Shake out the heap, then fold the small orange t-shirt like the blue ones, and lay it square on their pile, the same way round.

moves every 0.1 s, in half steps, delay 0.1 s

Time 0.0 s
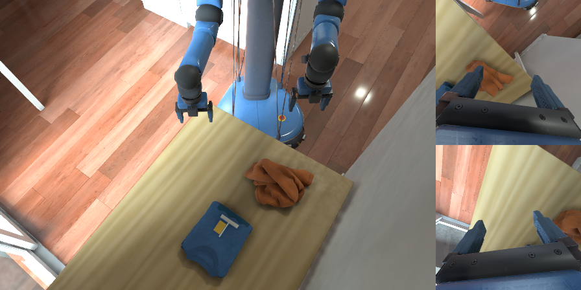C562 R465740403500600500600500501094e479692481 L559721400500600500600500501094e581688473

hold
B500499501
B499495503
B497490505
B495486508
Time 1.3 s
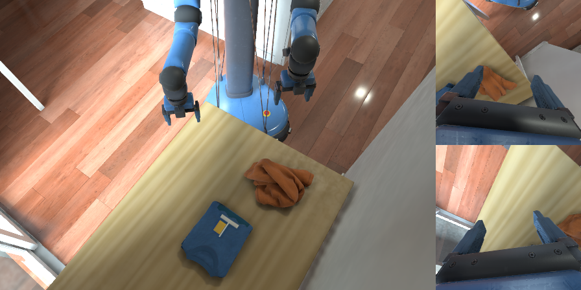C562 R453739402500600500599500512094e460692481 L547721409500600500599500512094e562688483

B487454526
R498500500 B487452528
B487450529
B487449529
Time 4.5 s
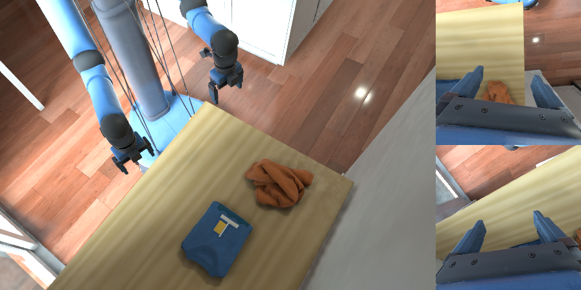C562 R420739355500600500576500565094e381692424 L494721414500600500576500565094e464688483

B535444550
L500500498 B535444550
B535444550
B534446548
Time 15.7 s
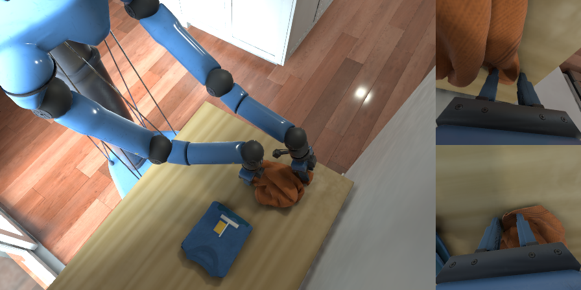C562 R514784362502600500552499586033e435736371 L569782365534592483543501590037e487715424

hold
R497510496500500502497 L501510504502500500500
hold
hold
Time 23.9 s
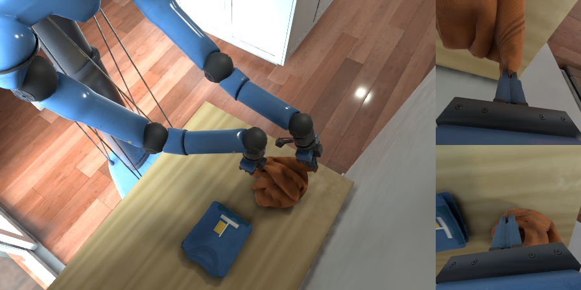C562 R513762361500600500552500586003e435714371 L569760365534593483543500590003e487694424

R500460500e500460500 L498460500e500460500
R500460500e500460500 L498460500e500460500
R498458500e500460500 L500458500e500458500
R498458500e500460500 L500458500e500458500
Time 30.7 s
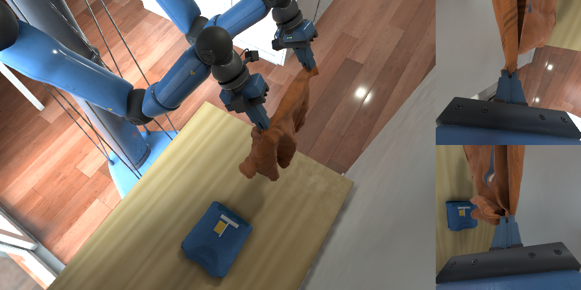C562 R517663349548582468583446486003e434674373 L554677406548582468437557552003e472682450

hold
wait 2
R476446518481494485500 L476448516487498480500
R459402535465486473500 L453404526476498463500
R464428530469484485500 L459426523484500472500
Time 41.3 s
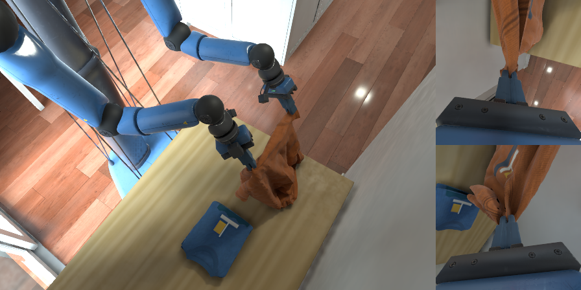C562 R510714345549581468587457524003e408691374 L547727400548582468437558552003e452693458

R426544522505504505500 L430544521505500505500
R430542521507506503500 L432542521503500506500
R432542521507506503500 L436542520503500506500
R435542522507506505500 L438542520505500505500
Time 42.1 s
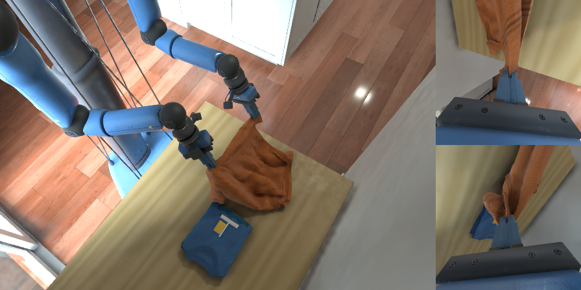C562 R479733354541587473591460512003e378698378 L518747409541587472433550555003e429698471

R459526512505506503500 L464526514503500504500
R479514505 L481514507
hold
L502500500
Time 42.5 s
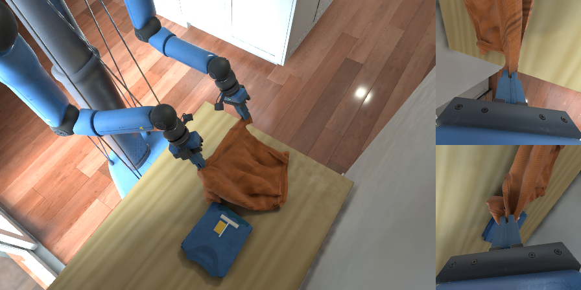C562 R472738357539588474592462509003e370698379 L511751411540588473432548556003e423698475

hold
R500500500 L500500500
hold
hold
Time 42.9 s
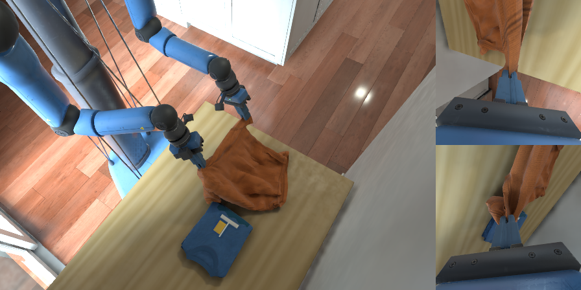C562 R472738357539588474592462509003e370698379 L511752411540588473432548556003e424698474

hold
hold
hold
R491510507502504500500 L495508507502498502500
R480522517504506499500 L490516514
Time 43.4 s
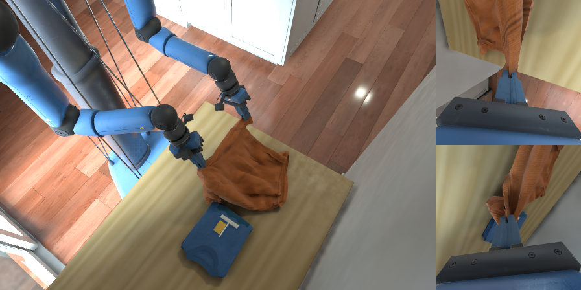C562 R471739357539588474592462507003e369698379 L511752412539588474431547555003e423698475

R475532524504506499500 L485520519502500502500
R470538529504506499500 L483524521503500504500
R469540533504508501500 L481530523
R467544536504510501500 L481532523503500504500
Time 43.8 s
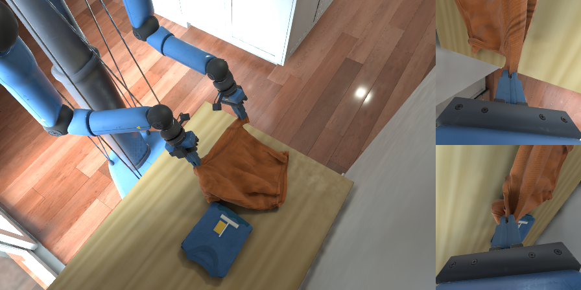C562 R466746363538589475592461503003e365697379 L508757415538589475430545556003e421698476

R467546536506510499500 L481530523
R465548536506510499500 L482532525503500504500
R467544536506510501500 L482530525
R469542533506510501500 L481528523502498502500
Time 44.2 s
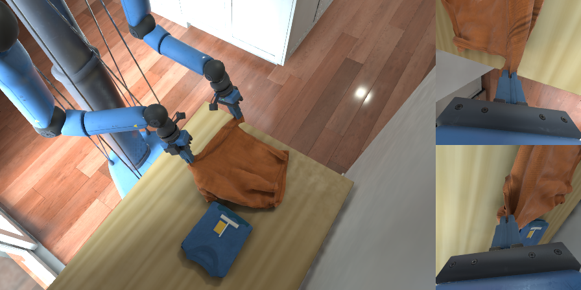C562 R458758372536590476592462493003e358696377 L503765421535590476430542557003e417697479

R473540533506512499500 L481528523503498504500
R473542533508512499500 L484528525503500504500
R475542532508514501500 L484528527502500502500
R475542534508514501500 L482530527502500502500
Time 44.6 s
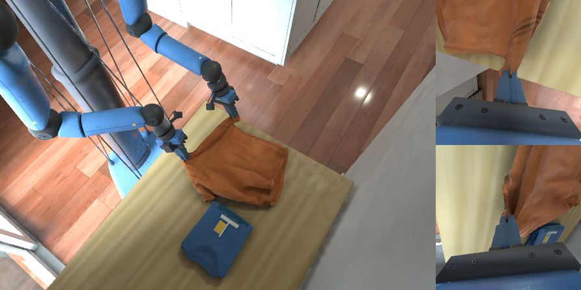C562 R452766378534591477591462484003e356696375 L499770426534591478429540557003e414697480

R475542536508514499500 L482528525503500504500
R473540535506516499500 L484526525
R476536530506514499500 L486526525502500502500
R480534527508512499500 L487524522502500502500
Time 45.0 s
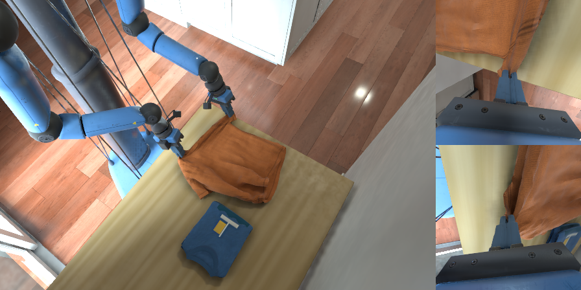C562 R447775386533592478588462472003e356696373 L495777432532592479428538558003e411696481

R483528521506510501500 L491518518
R488520516504508501500 L492512511502500502500
R493510509 L495506507
hold
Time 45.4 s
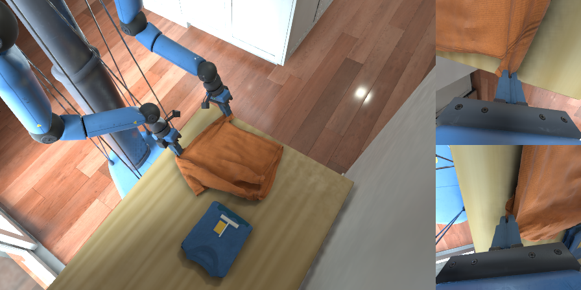C562 R444781390532593479586463464003e358696372 L493780435531593480428537558003e410696481

hold
hold
R498502500500502500500
R498502500500502500525
hold
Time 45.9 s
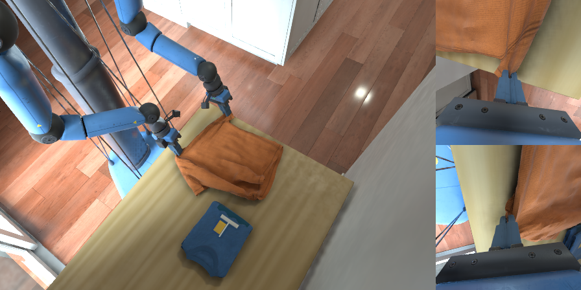C562 R444781390532593479585463464003e358696372 L493781435531593480428537558003e410696481

hold
hold
hold
hold
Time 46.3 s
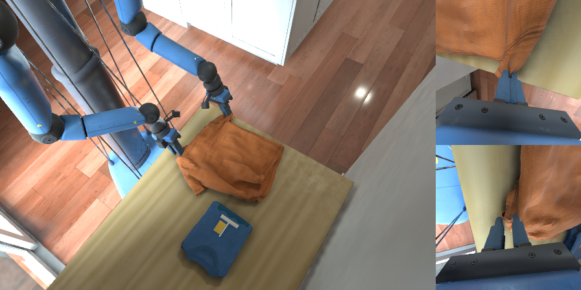C562 R443781390531593479586463464026e358696372 L493781435531593480428537558003e410696481

hold
hold
R500492500500498502500
R496480501501494506500
R492470501501490508506
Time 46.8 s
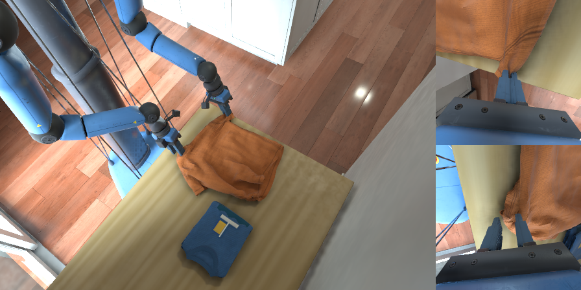C562 R443780390530593480586464465028e357696372 L493781435531593480428537558003e410696481

R490462502504488510500
R490460502504486512510
R490462502502486512500
R493468497500484512510
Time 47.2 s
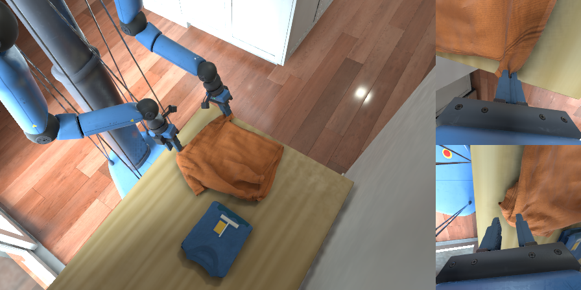C562 R441771390525596484592472473037e355696371 L493781435531593480428537558003e410696481

R499478492502482512500
R504488489502480510500
R505494483502478510500
R506496477502474512504
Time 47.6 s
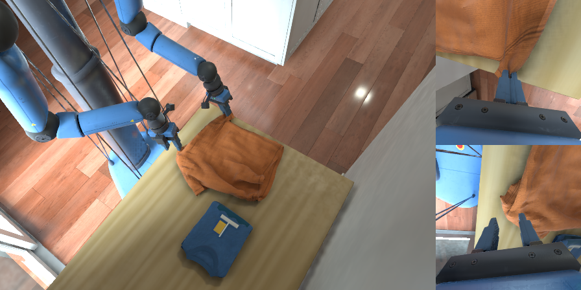C562 R441767388519598488597480487041e354696373 L493781435531593480428537558003e410696481

R508498472504472512500
R511498470504468512500
R511498466502466512500
R511500464502466512504
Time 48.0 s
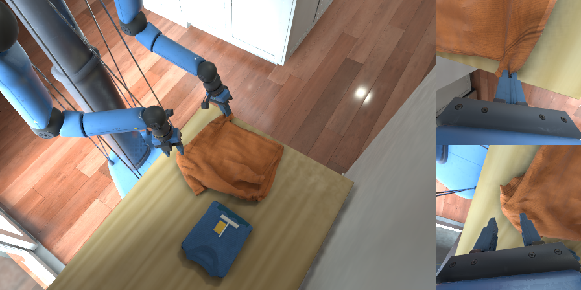C562 R443767382512599494599489509045e357696377 L493781435531593480428537558003e410696481

R511500464504468512500
R509498466504470510500
R508500470504472510500
R506500475501476508500
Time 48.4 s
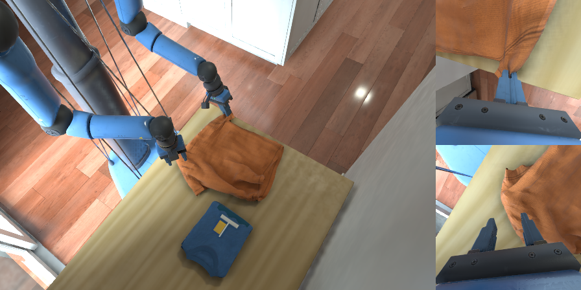C562 R445767374504600499595496533049e363697379 L493781435531593480428537558003e410696481

R507498481501480506500
R502500488501488504500
R501500494500494502500
hold
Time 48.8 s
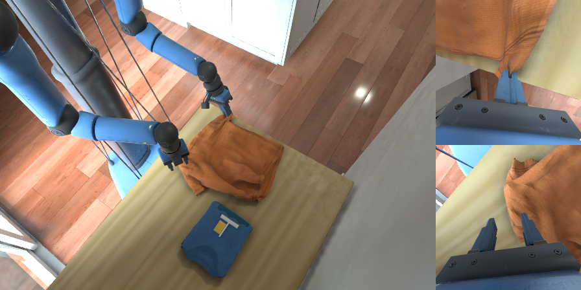C562 R446767371500600500590500544049e367698379 L493781435531593480428537558003e410696481

hold
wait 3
R498498502
R495498505
hold
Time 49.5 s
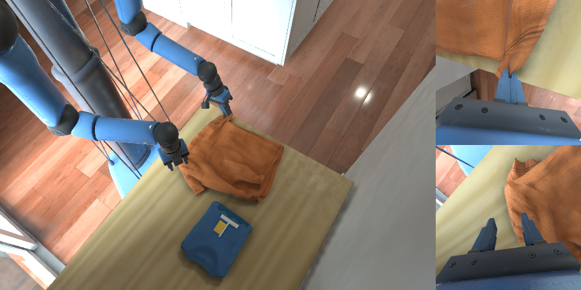C562 R446767371500600500589500545049e368698379 L493781435531593480428537558003e410696481

hold
L500500500500500500525
hold
hold
hold
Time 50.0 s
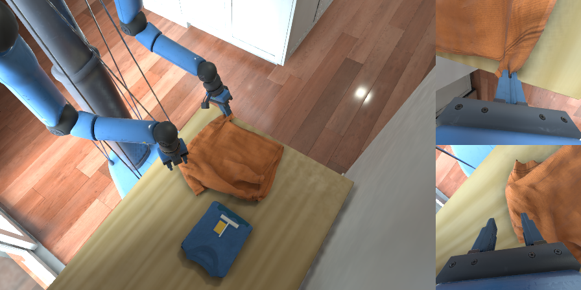C562 R446767371500600500589500545049e367698379 L493781435531593480428537558015e410696481

hold
hold
hold
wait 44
R502500500 L498492500501500504503
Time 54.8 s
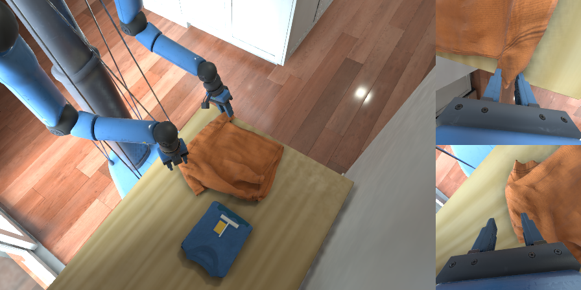C562 R446767371500600500589500545049e367698379 L493781435531593480428537558028e410696481

R504502497 L494478501503502506507
R505504495500498500500 L492466501507504509500
R507506493500496500500 L488462502510504511511
R507508493500496500500 L488464500510504513500
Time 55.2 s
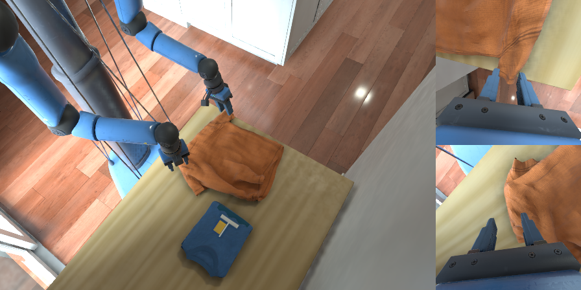C562 R447767370500600500589500546049e368698379 L492775435526595483427530561040e410696482

R507508493500496500500 L488470500510506515504
R505508495 L483482495510506515500
R505508495 L472494488510508515503
R505506495 L461502482513512516500
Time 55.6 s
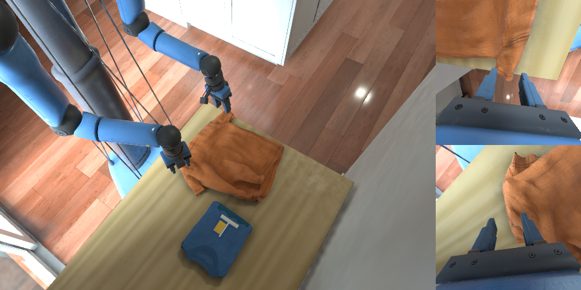C562 R448769369500600500588500548049e370698379 L488770434515598490427518566047e412696481

R504506497 L452506477513512516503
R502508498 L452506475510512515500
R502506498 L456506480508510513500
L472504488505506509500
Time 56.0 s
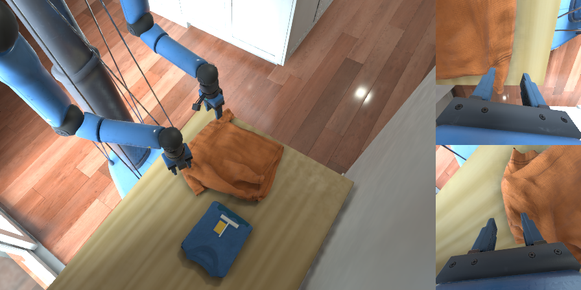C562 R449771368500600500588500548049e371698379 L478771429503600498432504574050e416697481

R500502500 L489500494
hold
hold
R500498500
hold
